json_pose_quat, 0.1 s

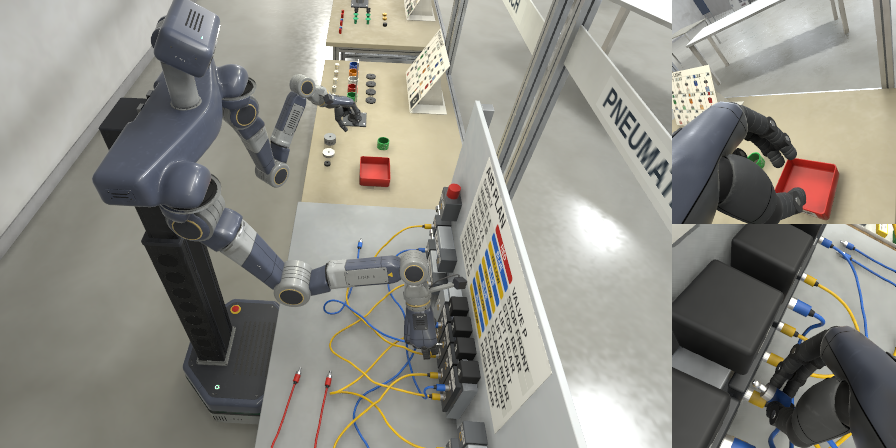R 644 -313 974, 27 16 -95, -1 -98 -17, 9, tips 16 36 123, 23 60 124, 6 60 124, -10 43 56, -22 42 51. L 412 453 1102, 32 -8 -94, -78 -60 -21, 27, tips 15 -26 124, 23 -68 125, 6 -68 126, -10 -41 66, -22 -39 60. Base. Camera 405 -842 1981, -2 68 -74, 100 5 2
{"right": {"position": [0.644, -0.313, 0.974], "rotation": [0.086, -0.987, 0.018, -0.136], "gripper": 0.009, "thumb": [0.016, 0.036, 0.123], "index": [0.023, 0.060, 0.124], "middle": [0.006, 0.060, 0.124], "ring": [-0.010, 0.043, 0.056], "little": [-0.022, 0.042, 0.051]}, "left": {"position": [0.412, 0.453, 1.102], "rotation": [0.035, -0.878, 0.448, -0.163], "gripper": 0.027, "thumb": [0.015, -0.026, 0.124], "index": [0.023, -0.068, 0.125], "middle": [0.006, -0.068, 0.126], "ring": [-0.010, -0.041, 0.066], "little": [-0.022, -0.039, 0.060]}, "base": [0.000, 0.000, 0.000]}

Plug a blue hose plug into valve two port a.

{"right": {"position": [0.644, -0.314, 0.973], "gripper": 0.000, "thumb": [0.018, 0.056, 0.115], "index": [0.022, 0.050, 0.121], "middle": [0.005, 0.049, 0.119], "ring": [-0.011, 0.042, 0.056], "little": [-0.021, 0.041, 0.052]}}
